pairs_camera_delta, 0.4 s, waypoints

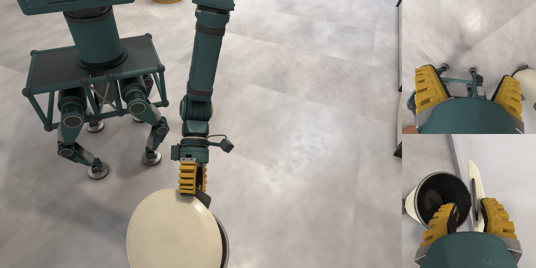R -19 132 623, -3 99 -16, -35 -17 -92, 42. L 39 -396 1063, 0 68 73, 31 69 -65, 87. Camera 1055, 0 -68 -73

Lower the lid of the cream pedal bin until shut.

R: position x=+29 y=+29 z=+85 rotation rx=-3.6 ry=-13.7 rz=-3.1 grip=-2 | L: position x=+0 y=+0 z=+0 grip=+1
